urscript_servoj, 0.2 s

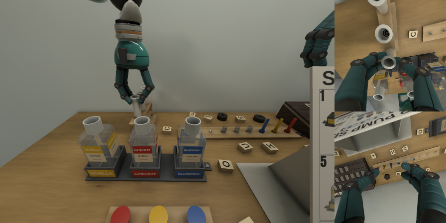R joints 89 87 -68 106 102 -90 -37, 443 -341 264, 1 1 -100, 23 97 1, 48, tips 0 -33 146, 12 32 147, -12 32 147. L joints 97 43 -83 86 -88 82 -42, 510 93 154, 1 4 -100, -27 -96 -4, 13, tips 0 15 145, 12 -15 146, -12 -15 146. Torso joints 471. Base. Head 0 30. Camera 198 0 287, 87 0 -50, 0 -100 0
servoj([1.5557, 1.5121, -1.1866, 1.8474, 1.7841, -1.5741, -0.6402]) # right
rq_move(158) # right
set_thumb([0.000, -0.033, 0.146]) # right
set_index([0.012, 0.032, 0.147]) # right
set_middle([-0.012, 0.032, 0.147]) # right
servoj([1.6926, 0.7495, -1.4435, 1.5076, -1.5322, 1.4328, -0.7367]) # left
rq_move(228) # left
set_thumb([0.000, 0.015, 0.145]) # left
set_index([0.012, -0.015, 0.146]) # left
set_middle([-0.012, -0.015, 0.146]) # left
set_torso([0.471])
set_base([0.000, 0.000, 0.0000])
set_head([0.0000, 0.5193])

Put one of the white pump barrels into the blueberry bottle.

servoj([1.7268, 0.7656, -1.4220, 1.5141, -1.5007, 1.4710, -0.7403]) # left
rq_move(255) # left
set_thumb([0.000, 0.004, 0.140]) # left
set_index([0.012, -0.007, 0.143]) # left
set_middle([-0.012, -0.007, 0.143]) # left
set_head([-0.0020, 0.5193])
